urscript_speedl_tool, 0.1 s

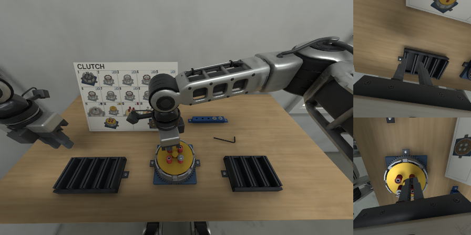R -26 350 201, 0 100 1, -21 -1 98, 8. L -359 328 191, 0 100 0, 100 0 0, 30. Base. Head 0 47. Camera 1310, 0 73 68, 100 0 0

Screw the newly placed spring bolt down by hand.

speedl(in_tool([0.000, 0.000, 0.000, -0.03, 0.01, 2.24]), a=5) # right
rq_move(255) # right
speedl(in_tool([0.000, 0.000, 0.000, 0.00, 0.00, 0.00]), a=5) # left
rq_move(185) # left
set_base([0.000, 0.000, 0.00])
set_head([0.00, 0.00])
